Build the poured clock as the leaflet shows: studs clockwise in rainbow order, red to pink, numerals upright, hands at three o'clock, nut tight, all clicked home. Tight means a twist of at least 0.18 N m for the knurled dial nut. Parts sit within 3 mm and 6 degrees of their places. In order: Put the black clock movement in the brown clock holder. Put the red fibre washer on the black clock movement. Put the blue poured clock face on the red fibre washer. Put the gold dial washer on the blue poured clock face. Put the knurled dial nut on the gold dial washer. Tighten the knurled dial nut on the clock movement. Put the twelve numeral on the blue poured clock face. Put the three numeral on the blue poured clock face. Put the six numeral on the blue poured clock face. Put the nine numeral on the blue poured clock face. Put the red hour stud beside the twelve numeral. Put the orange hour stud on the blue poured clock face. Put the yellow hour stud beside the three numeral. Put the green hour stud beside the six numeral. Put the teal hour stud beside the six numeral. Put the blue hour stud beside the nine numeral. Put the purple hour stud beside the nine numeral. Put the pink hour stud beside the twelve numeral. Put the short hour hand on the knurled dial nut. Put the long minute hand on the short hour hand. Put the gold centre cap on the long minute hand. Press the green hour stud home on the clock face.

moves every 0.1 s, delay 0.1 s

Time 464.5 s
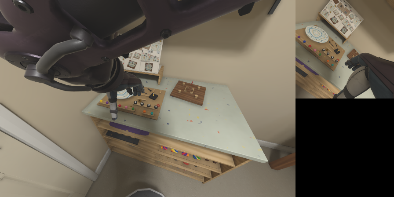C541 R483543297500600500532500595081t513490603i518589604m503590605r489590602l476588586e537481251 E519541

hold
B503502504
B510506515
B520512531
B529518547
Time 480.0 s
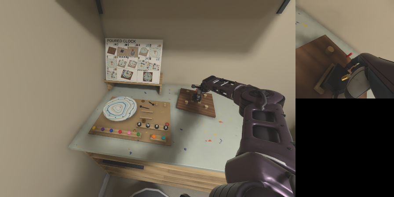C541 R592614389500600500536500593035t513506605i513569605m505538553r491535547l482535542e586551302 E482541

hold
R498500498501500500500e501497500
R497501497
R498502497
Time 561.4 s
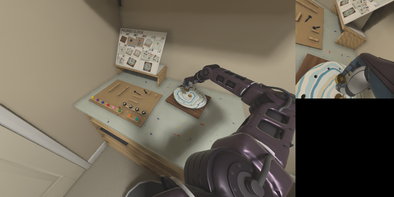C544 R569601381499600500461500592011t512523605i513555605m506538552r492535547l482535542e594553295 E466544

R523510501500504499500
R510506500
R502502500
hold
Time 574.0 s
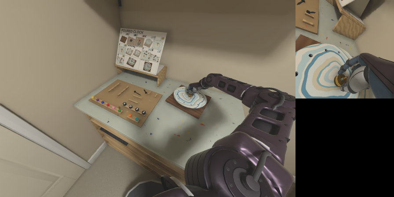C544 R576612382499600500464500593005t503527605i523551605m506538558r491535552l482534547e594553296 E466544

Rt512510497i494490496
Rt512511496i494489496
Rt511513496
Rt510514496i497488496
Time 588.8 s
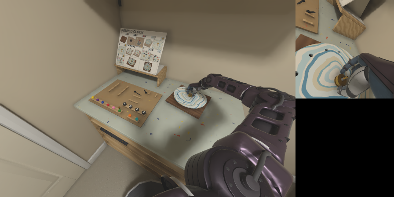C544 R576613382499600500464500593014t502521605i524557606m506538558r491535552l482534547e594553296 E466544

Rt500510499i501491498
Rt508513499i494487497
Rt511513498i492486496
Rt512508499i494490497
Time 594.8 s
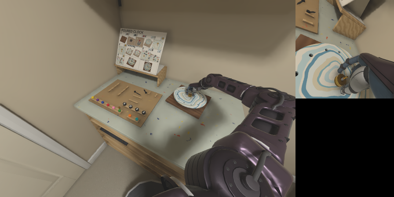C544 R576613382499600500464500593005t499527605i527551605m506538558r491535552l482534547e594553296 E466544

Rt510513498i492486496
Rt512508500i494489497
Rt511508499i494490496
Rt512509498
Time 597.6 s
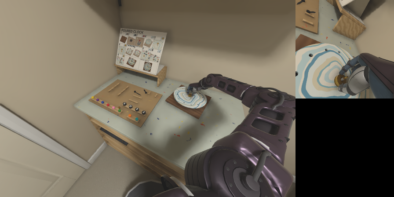C544 R576613382499600500464500593009t508524605i518554606m506538558r491535552l482534547e594553296 E466544

hold
Rt505500500i497501500
Rt503497500i499503500
Rt502495499i499505499
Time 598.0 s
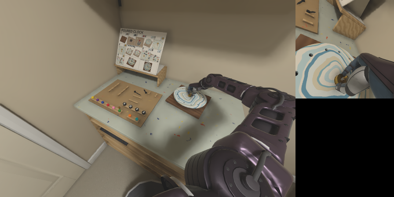C544 R576613382499600500464500593013t513522605i513556606m506538558r491535552l482534547e594553296 E466544

Rt499497499i501503499
Rt492499500i507501500
Rt486503500i512497500
Rt485507500i514494500
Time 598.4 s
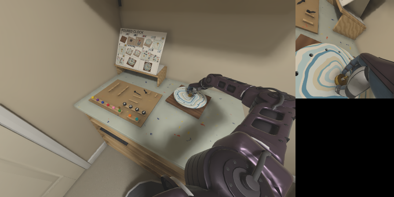C544 R576613382499600500464500593016t507520605i519559605m506538558r491535552l482534547e594553296 E466544

Rt491508500i509493500
Rt500510500i501491499
Rt508513499i494487497
Rt511513498i492486496
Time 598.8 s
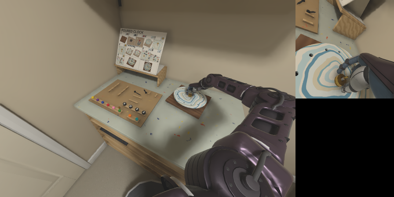C544 R576613382499600500464500593003t500529605i526550605m506538558r491535552l482534547e594553296 E466544

Rt511508499i494491497
Rt511507499i494491497
Rt511508498i494491496
Rt512509498i494491496
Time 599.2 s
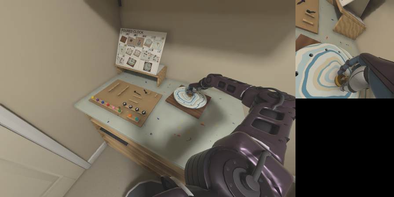C544 R576613382499600500464500593005t502527605i523551606m506538558r491535552l482534547e594553296 E466544

Rt512510497i494490496
Rt512511496i494490496
Rt512513496i495489496
Ri496488496
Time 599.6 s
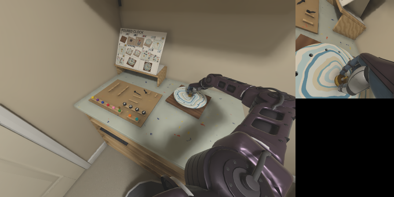C544 R576613382499600500464500593010t509523605i516554606m506538558r491535552l482534547e594553296 E466544

hold
Rt503499499i498502500
Rt502496499i499505500
Rt501496499
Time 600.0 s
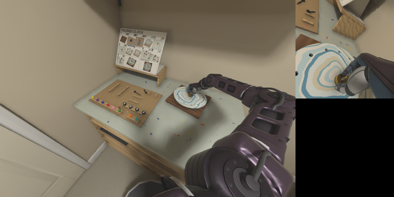C544 R576613382499600500464500593014t513521605i512557606m506538558r491535552l482534547e594553296 E466544

Rt495498500i504503500
Rt489501500i511499500
Rt485505500i515495500
Rt488508500i512493500
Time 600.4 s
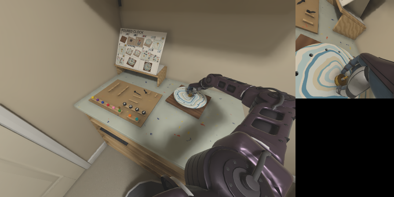C544 R576613382499600500464500593015t504520605i522558606m506538558r491535552l482534547e594553296 E466544

Rt496509500i504491499
Rt505512499i496488497
Rt510513498i492486496
Rt511508499i493490497
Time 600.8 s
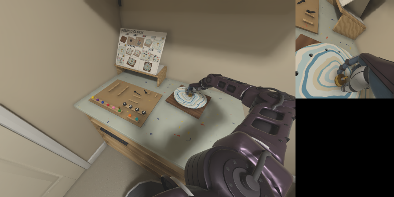C544 R576613382499600500464500593003t500529604i525550605m506538558r491535552l482534547e594553296 E466544

Rt511508499
Rt511508499
Rt511509498i494491496
Rt512510497
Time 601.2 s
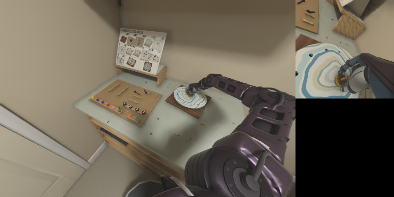C544 R576613382499600500464500593006t503526605i523551606m506538558r491535552l482534547e594553296 E466544

Rt513511496i494490495
Ri495489496
Rt511513496i495488496
hold
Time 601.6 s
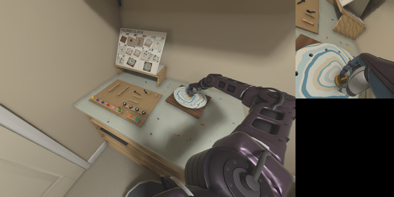C544 R576613382499600500464500593011t509523605i516555606m506538558r491535552l482534547e594553296 E466544

Rt505500500i497501500
Rt503497500i499503500
Rt502496499i499504499
Rt497497499i502503499
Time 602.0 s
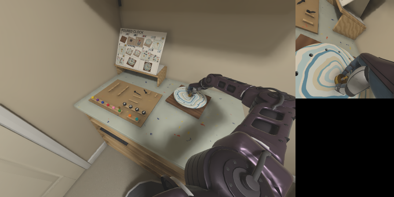C544 R576613382499600500464500593015t514520605i512558606m506538558r491535552l482534547e594553296 E466544

Rt491500500i508501500
Rt485504500i513497500
Rt486507500i514493500
Rt493508500i508492500
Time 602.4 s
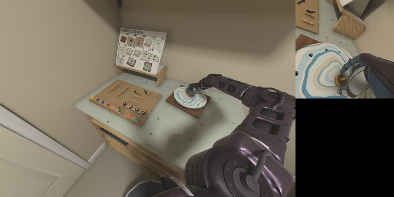C544 R576613382499600500464500593013t501522605i525556605m506538558r491535552l482534547e594553296 E466544

Rt502511500i499490499
Rt509513499i493487497
Rt510513498i492487496
Rt512508499i494490497
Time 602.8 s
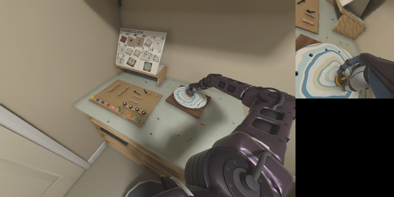C544 R576613382499600500465500593003t500528605i525550606m506538558r491535552l482534547e594553296 E466544

Ri494490496
Rt512508498i494490496
Rt512510497i494490495
Rt512511496i494490495
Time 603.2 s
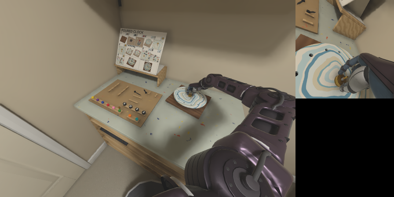C544 R576613382499600500464500593007t503525605i522552606m506538558r491535552l482534547e594553296 E466544

Rt512512496i494489495
Rt512513496i495488496
hold
Ri499487496
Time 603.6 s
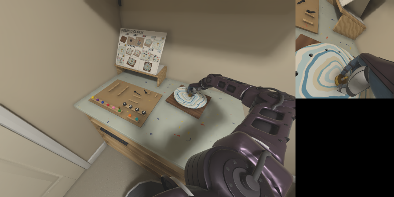C544 R576613382499600500464500593012t511523605i514555606m506538558r491535552l482534547e594553296 E466544

Rt504499500i498502500
Rt502496500i498504500
Rt500496500i500504500
Rt494498499i506502499
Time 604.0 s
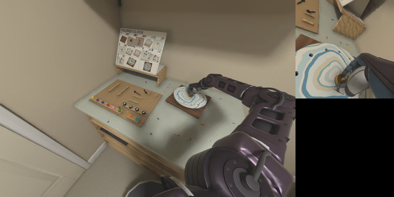C544 R576613382499600500464500593016t514520605i512559606m506538558r491535552l482534547e594553296 E466544

Rt487502499i511498499
Rt485506500i514494500
Rt489508500i510493500
Rt498510500i502491500
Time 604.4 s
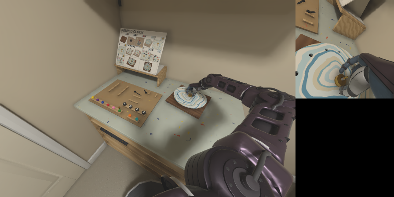C544 R576613382499600500464500593011t499523605i527555605m506538558r491535552l482534547e594553296 E466544

Rt507513499i495488498
Rt510513498i492486496
Rt512508499i494490496
Ri494490496
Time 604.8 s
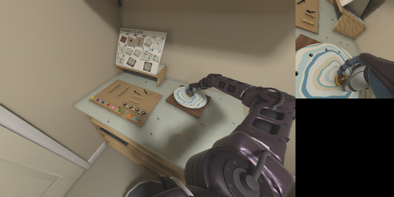C544 R576613382499600500465500593004t501528605i525550606m506538558r491535552l482534547e594553296 E466544

Rt512508498
Rt512510498i494490496
R499500499t512511497i493490496
Rt512511496
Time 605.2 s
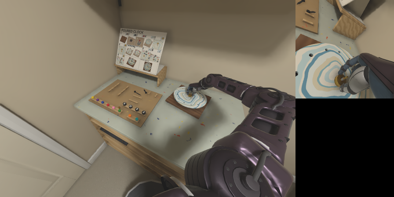C544 R576613382499600500464500593009t504524605i520553606m506538558r491535552l482534547e594553296 E466544

Rt512513496i494489496
Rt511514495
Rt510515496
Rt505500500i498501500
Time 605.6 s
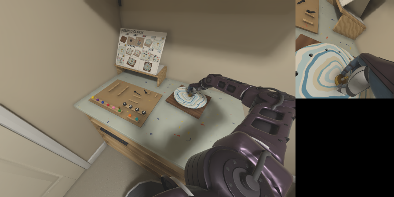C544 R576613382499600500464500593012t511522605i514555606m506538558r491535552l482534547e594553296 E466544

Rt503497500i498504500
Rt502496499i499504499
Rt497498499i503502499
Rt490501500i509500500
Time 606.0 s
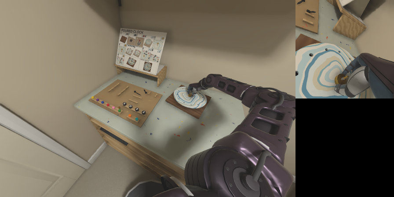C544 R576613382499600500464500593017t512519604i514559605m506538558r491535552l482534547e594553296 E466544

Rt486505500i514496500
Rt487507500i513493500
Rt494509500i506492499
Rt503511499i497489498
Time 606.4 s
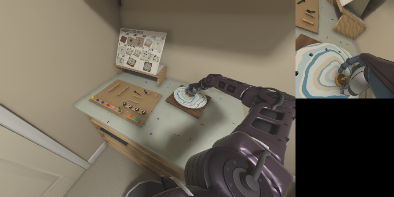C544 R576613382499600500464500593008t498525605i528553605m506538558r491535552l482534547e594553296 E466544

Rt510513499i493487497
Rt512509499i493489497
Rt512508499i494490497
Ri494490496
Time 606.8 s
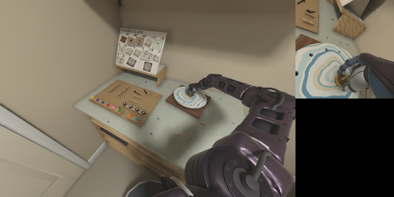C544 R576613382499600500464500593005t501527605i525551606m506538558r491535552l482534547e594553297 E466544

Rt512509498i494490496
Rt512510497i493490495
Rt513511496
Ri494489495
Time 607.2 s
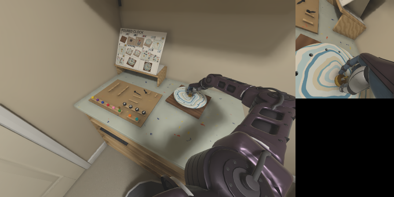C544 R576613382499600500464500593009t505524605i519554605m506538558r491535552l482534547e594553296 E466544

Rt512514496i496488496
Ri497487496
Rt506500500i497500500
Rt503498500i498502500
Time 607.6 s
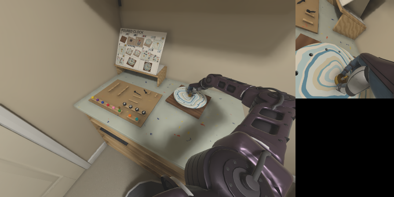C544 R576613382499600500464500593012t513523605i513556606m506538558r491535552l482534547e594553296 E466544

Rt502496500i499504500
Rt499497500i501503500
Rt493499500i507501500
Rt486503500i512497500
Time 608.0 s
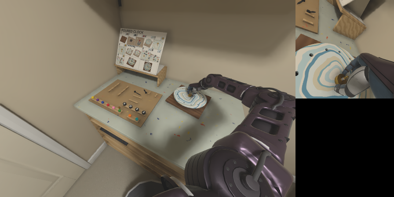C544 R576613382499600500464500593017t512519605i515559606m506538558r491535552l482534547e594553297 E466544

Rt485506499i513494499
Rt491508499i509492499
Rt500510500i501490499
Rt508513499i495488497
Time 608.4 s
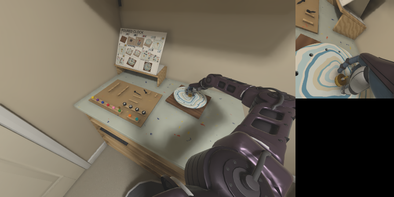C544 R576613382499600500464500593006t499527604i527551605m506538558r491535552l482534547e594553297 E466544

Rt510513498i492487496
Rt512508499i494491497
Ri494491497
Rt512508498i494491496
